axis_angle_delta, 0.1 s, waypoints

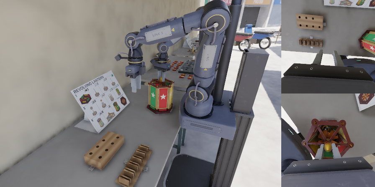R 347 -55 1052, 0 0 -100, 93 -37 0, 25. L 342 349 1146, 0 0 -100, 0 -100 0, 35. Base. Camera 8 988 1460, 40 -81 -43, -90 -43 -2

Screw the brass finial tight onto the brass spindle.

right position: 0.0 -0.1 0.1; rotation: 0.00 0.00 -1.00 27.4; gripper: 0.0
left position: 0.0 0.0 0.0
base: 0.1 0.0 0.0
